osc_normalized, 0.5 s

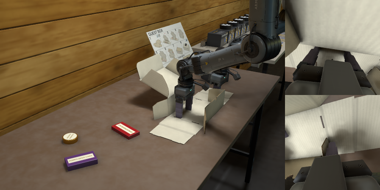R 222 -77 28, 7 5 -100, -4 -100 -6, 0. L 296 120 15, 0 0 -100, -3 -100 0, 83. Base. Camera -185 1243 611, 49 -78 -39, -85 -53 1

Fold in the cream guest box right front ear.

[-0.117, 0.362, 0.002, -0.030, 0.096, 0.000, 0.99, 0.000, 0.000, 0.000, 0.000, 0.000, 0.000, -0.78, 0.000, 0.000, 0.000]
